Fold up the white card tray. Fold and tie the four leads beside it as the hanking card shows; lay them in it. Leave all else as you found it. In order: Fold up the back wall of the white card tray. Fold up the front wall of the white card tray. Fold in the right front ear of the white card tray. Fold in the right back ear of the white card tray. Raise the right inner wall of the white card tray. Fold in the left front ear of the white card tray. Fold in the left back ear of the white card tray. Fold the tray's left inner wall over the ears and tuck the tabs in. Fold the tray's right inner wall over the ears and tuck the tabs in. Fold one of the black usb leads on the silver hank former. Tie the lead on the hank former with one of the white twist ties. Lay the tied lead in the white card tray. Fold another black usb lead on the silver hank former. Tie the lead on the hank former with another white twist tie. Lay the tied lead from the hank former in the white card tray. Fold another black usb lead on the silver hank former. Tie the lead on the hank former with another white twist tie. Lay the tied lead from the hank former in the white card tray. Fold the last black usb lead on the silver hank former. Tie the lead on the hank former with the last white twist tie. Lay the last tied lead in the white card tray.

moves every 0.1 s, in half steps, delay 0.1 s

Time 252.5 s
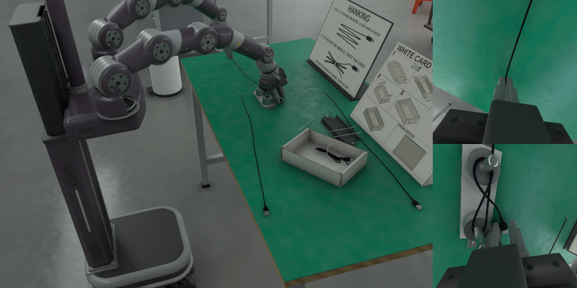C534 R549704627531593520574463557020e479620582 L502703730518597516412523459002e446610681

R506416501
R504386479502508501500 L496498495500494500500
R496398442503520504500 L493498492496486498500
R487426399504532506503 L462494474488474505500
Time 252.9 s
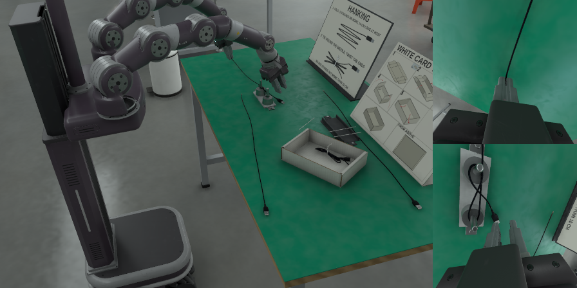C534 R550688625532593519576463554020e477605578 L502703729518597516413523456002e446610681

R478450363503542508500 L405484449478462516500
R473462342503550511504 L366478424476454521500
R469466336503554511500 L355476406477452519500
R469468336503554511505 L363480389483452516500
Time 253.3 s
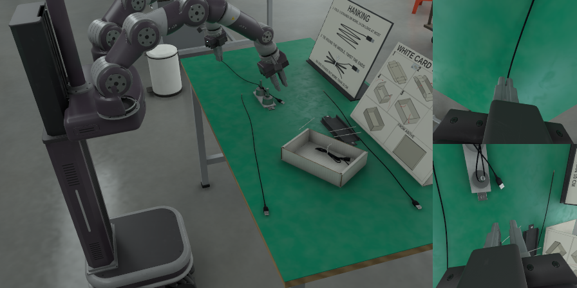C534 R546677593532594512592467522024e472587564 L479700715504600504430506428002e439594678

R469470338503554511500 L376484378489450508500
R469470338503554511500 L390488367495450504500
R469470338503552511500 L403490356496450503500
R469470338503552511504 L417492345495450504500
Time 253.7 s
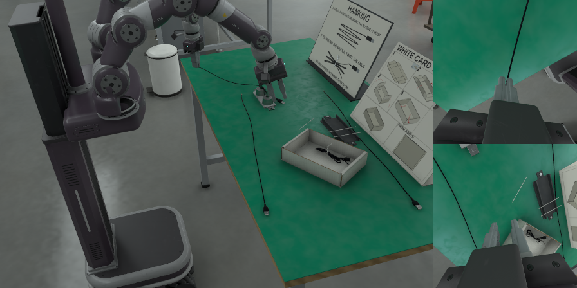C534 R541672564529596505595472490025e467577548 L458697692501600501456502410002e429578665

R469470338503554511500 L432496339495450506500
R470468339503554511500 L450498335495450511500
R469468340503554511500 L466498330495452513500
R474476375503542508500 L483496327499452511500
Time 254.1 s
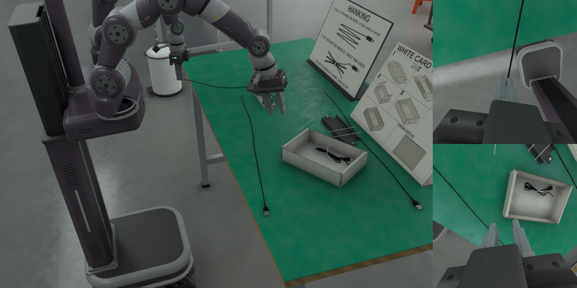C534 R535665531523597499587480454029e463572534 L446696659495600500491499400002e429572647

R485488434500522504500 L499496326504450505500
R494496481 L518494329504450497500
L534490333499450488500
L550484337496450487500
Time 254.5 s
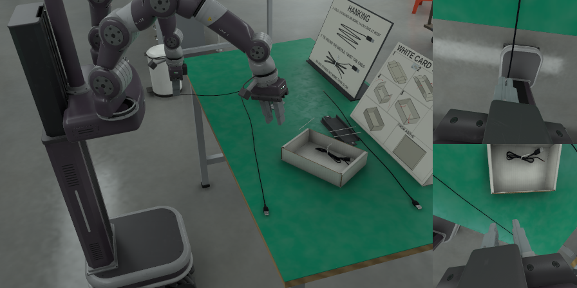C534 R533663519519598497580482442029e462572531 L450695620495600503530504405002e430572623

L565478342495450488500
L582470353495450493500
L598460366495450497500
L608444385495452497500
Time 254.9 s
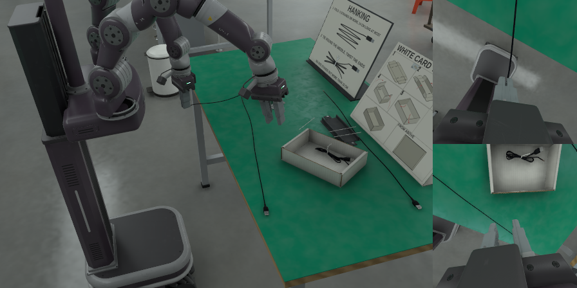C534 R533663519519598497580482442029e463572531 L463691594500600502558502419002e432574608

L615424406492456494500
L620404433488458485500
L622390459482460473500
L625386483477460466500
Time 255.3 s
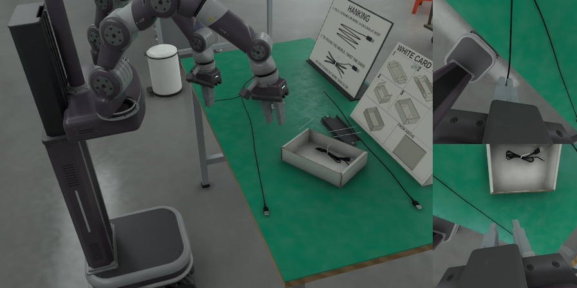C534 R533663519519598497580482442029e462572531 L488674576506600497581493441002e435574606

L631390500475460465500
L636398516474458467500
L638404533476456468500
L636420541475454469500
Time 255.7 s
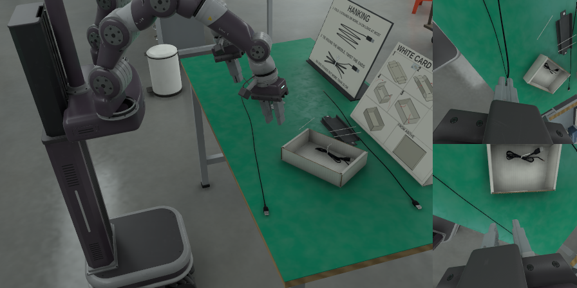C534 R533663519519598497580482442029e462572531 L519651578534593485589463475002e439573611

L630444540475452474500
L636470541470448476500
L650488545465442475500
L639502544465448475500
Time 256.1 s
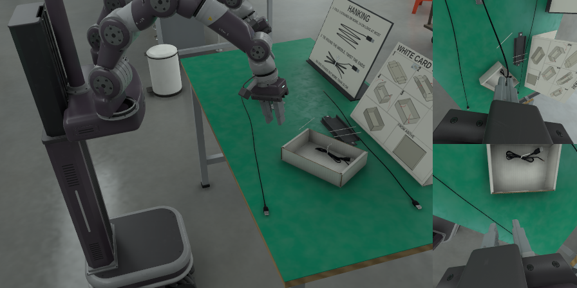C534 R533663519520598497580482442029e462572531 L544643585552584484585449511002e451583614

L608512535471462478500
L577528512479476480500
L558552487484486478500
L550588463484494474500
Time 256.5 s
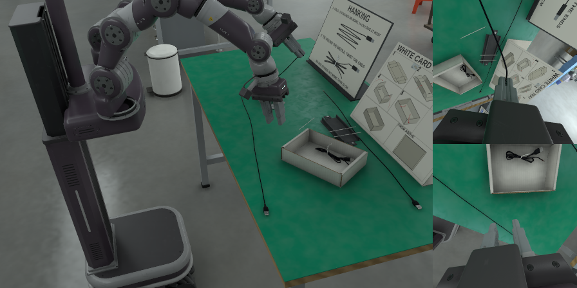C534 R533663519520598497580482442029e462572531 L567650590568571484570443542002e460599615

L550622447483500467500
L536644438489504474500
L510654436497508489500
L477642439504514500500
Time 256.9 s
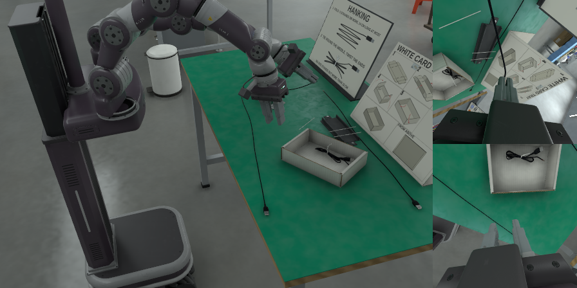C534 R533663519519598497580482442029e462572531 L575674579577560479562436546002e465624609

L448616444511518505500
L416582448523526516500
L385554452538536535500
L361528460549546550500
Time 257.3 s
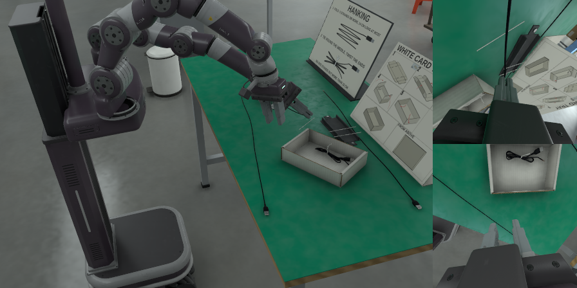C534 R533663519519598497580482442029e462572531 L563696568569568475573437528002e462626603

L345510474553552554500
L336502495550558551500
L332498517545564543500
L333498540540568541500
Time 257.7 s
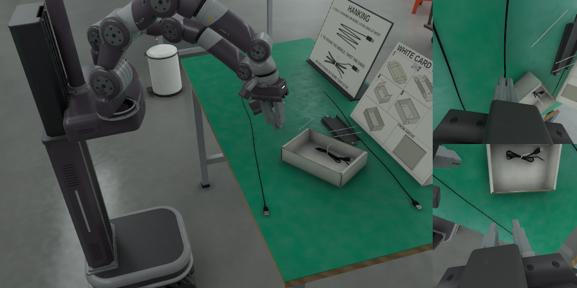C534 R533663519519598497580482442029e462572531 L527698564529595486590468471002e456608598

L337498563535570538500
L348500586528570532500
L360498606521570524500
L396496593513556518500
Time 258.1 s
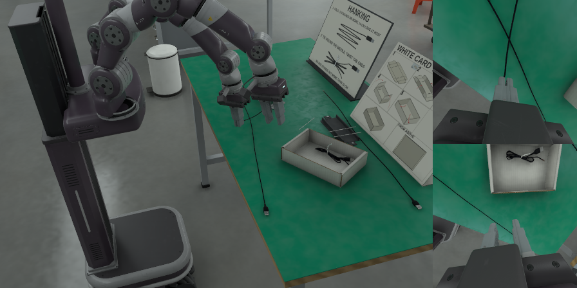C534 R533663519519598497580482442029e462572531 L500698577506600497572493431002e448592603

L445496550506530510500
hold
hold
L500498500502500501500
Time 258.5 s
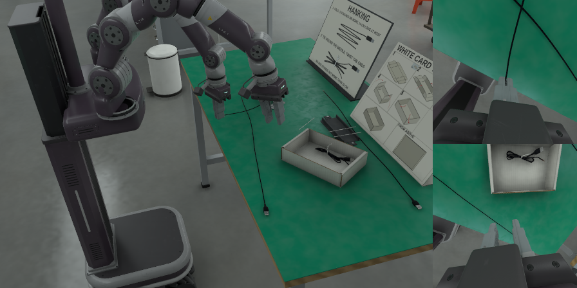C534 R533663519519598497580482442029e462572531 L490698586500600500558500419002e446588605

hold
hold
hold
hold
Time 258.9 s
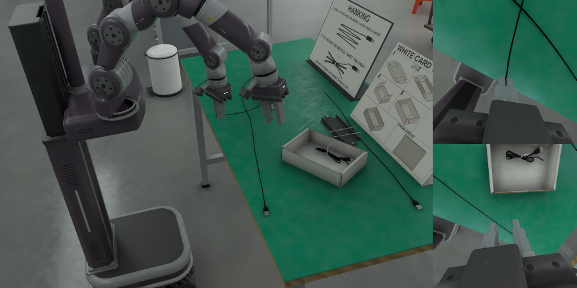C534 R533663519519598497580482442029e462572531 L490698586500600501558501419002e447589605

R499500502 L498500504
R498498504
hold
hold
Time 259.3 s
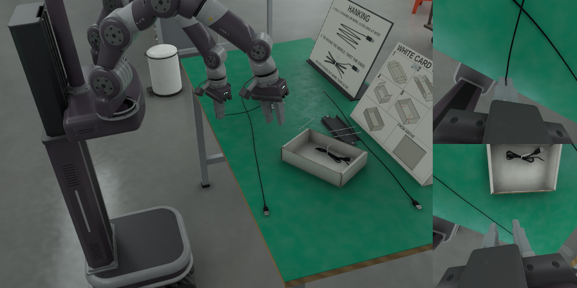C534 R533663519519598497580482442029e462572531 L490698586500600501558501419002e447589605

R497498501
L492498512500504500500
L466498561500528500500
L437494618500556500500
L435490653500570500500
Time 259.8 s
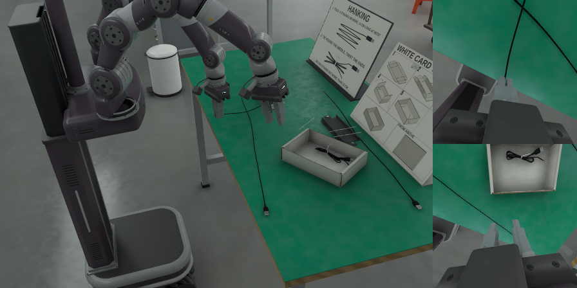C534 R533663519519598497580482442029e463572531 L486698594500600500547500412002e444584612

L453486667502572501500
L480480670504572502500
L505470666504572500500
L529454654504568500500
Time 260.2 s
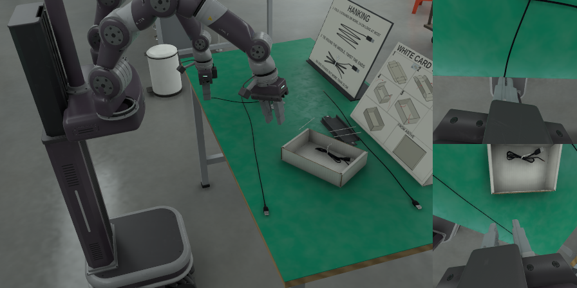C534 R533663519519598497580482442029e463572531 L478694632500600499490499401002e440577632

L550438640504564500500
L575422622506564496500
L597410604508564488500
L616412584514568478500
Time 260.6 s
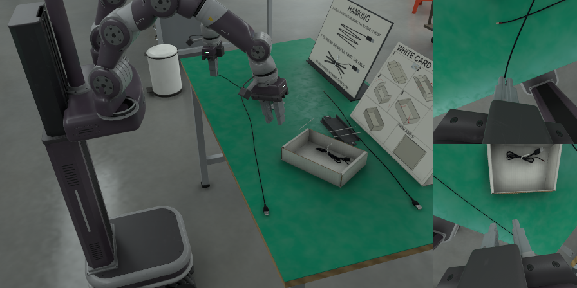C534 R533663519519598497580482442029e462572531 L493679657503600501447502415002e440575644

L633422570520572470500
L647442555525580468500
L658462543530584468500
L658488529533582470500
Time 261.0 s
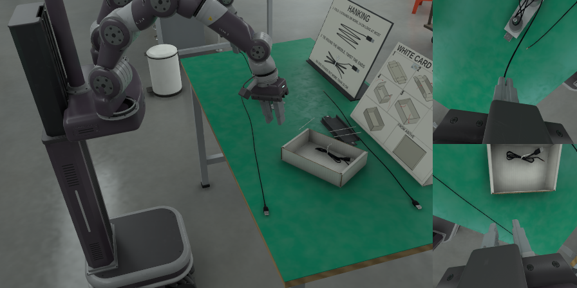C534 R533663519520598497580482442029e462572531 L518668668522597507416523451002e447581648

L650506519535576471500
L617522513530558477500
L581534512520538483500
L552558522513522488500
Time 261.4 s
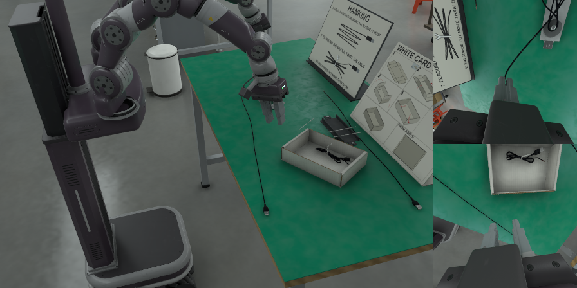C534 R533663519519598497580482442029e462572531 L545671673541590512409541501002e458597649

L534576531510512494500
L513574527504502497500
L494556521499494502500
L461552523491482509500
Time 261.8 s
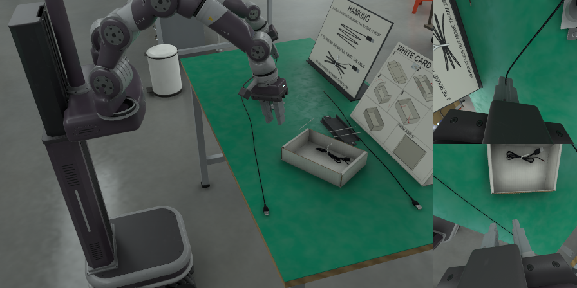C534 R533663519519598497580482442029e462572531 L551685678544589513410544509002e462610652

L429554524485468517500
L392552519476450526500
L367544506470436532500
L372528491471432530500
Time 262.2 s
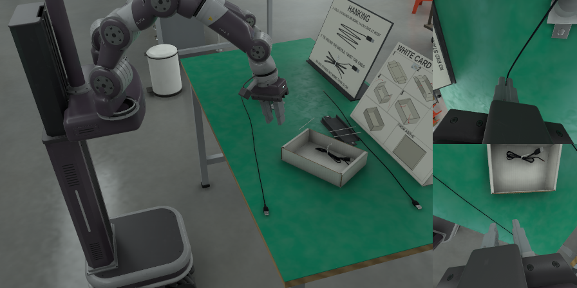C534 R533663519519598497580482442029e462572531 L531697682526596510408527472002e459606656

L394514475476432526500
L399504452479422523500
L397502429482412522500
L405498409486406518500
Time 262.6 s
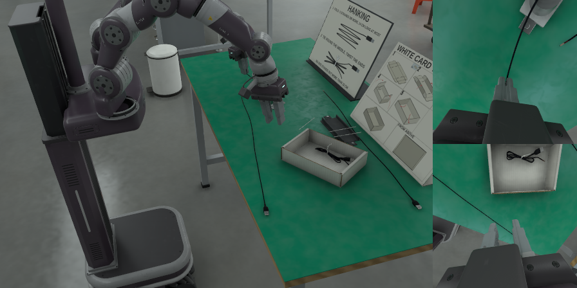C534 R533663519519598497580482442029e462572531 L512699675509600504429509430002e454596653

L422498393489404512500
L447498380494404508500
L470496374496406503500
L496494372497406501500
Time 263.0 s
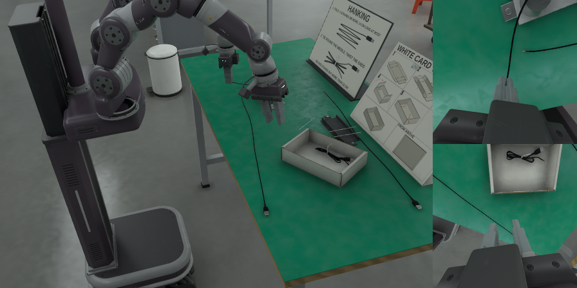C534 R533663519519598497580482442029e462572531 L498699652500600501489501401002e451589641

L519494375496404498500
L543490385495404497500
L565484396495404493500
L580474413493406487500
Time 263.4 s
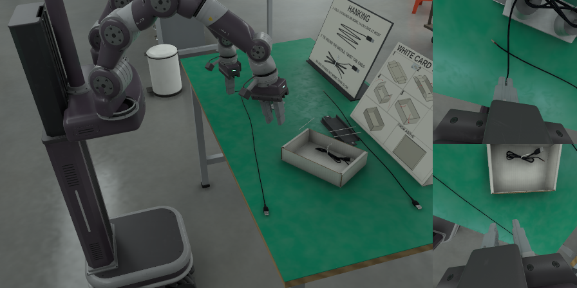C534 R533663519519598497580482442029e462572531 L506697626501600501562500421002e454591628

L593466433489408481500
L603460456484408474500
L608460479482406470500
L606472498479408471500
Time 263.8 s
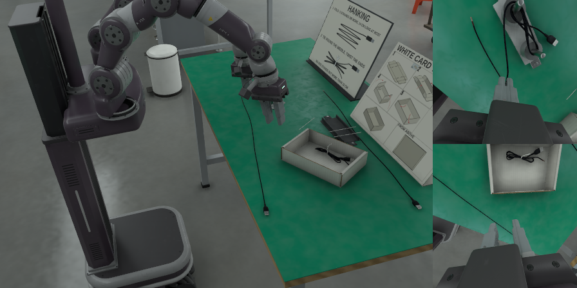C534 R533663519519598497580482442029e462572531 L523691616514599498594486469002e458596624

L598488510477416475500
L583502518480430478500
L570512522481438481500
L568534535478436482500
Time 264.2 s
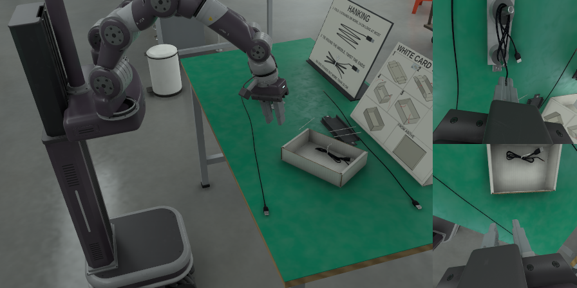C534 R533663519519598497580482442029e462572531 L542690619530595498592471526002e463605625

L574552549472428479500
L568554569469420477500
L555542582467420476500
L534526583470428480500
